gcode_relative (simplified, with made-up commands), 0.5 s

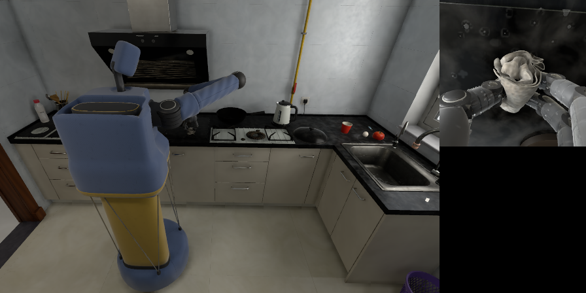R 669 -265 857, 16 0 -99, 0 100 0, 15, tips 0 -12 176, 15 28 175, -15 23 177. Base. Camera -1048 -523 1754, 85 0 -53, 1 -100 1

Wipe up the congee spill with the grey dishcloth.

G91 G1 X0.1 Y60.2 Z0.2 A0.0 B0.0 C0.0 S0.0
